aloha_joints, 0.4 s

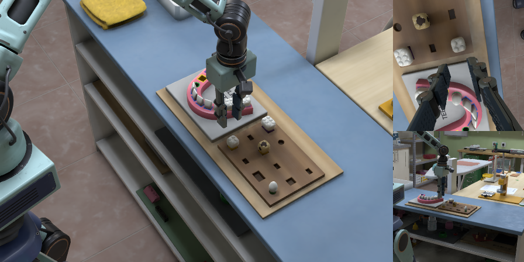R joints -17 58 -51 97 56 54 42, 526 -160 110, 0 1 -100, -99 16 0, 30. Torso joints 397. Base. Camera -233 -851 1239, 45 48 -76, 71 -70 -2
[-0.297, 1.014, -0.889, 1.694, 0.970, 0.937, 0.737, 0.22, 0.397, 0.000, 0.000, 0.000]

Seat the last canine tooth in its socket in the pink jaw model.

[-0.104, 1.015, -0.852, 1.639, 0.921, 0.935, 0.335, 0.22, 0.397, 0.000, 0.000, 0.000]
